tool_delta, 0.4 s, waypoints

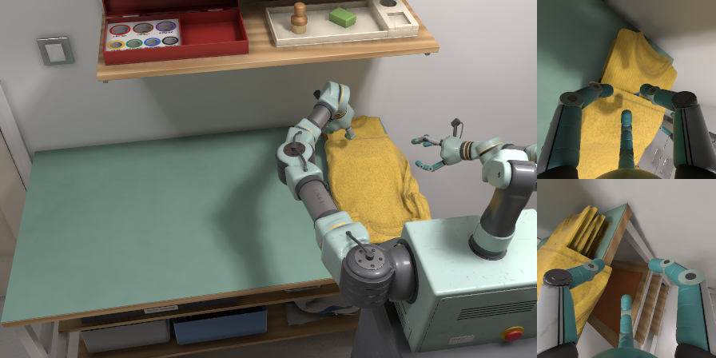R 519 1210 1374, -70 46 55, 57 82 5, 71, tips 0 -43 147, 38 22 147, -38 22 146. L 238 1098 1346, 21 85 48, 34 -53 78, 44, tips 0 30 147, 26 -15 146, -26 -15 146. Base. Camera 1993, 1 70 71, 100 -1 0

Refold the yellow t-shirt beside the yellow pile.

R489497515501499498499t500500500i500500500m500500500 L500500500500500500501t500500500i500500500m500500500 B500500500
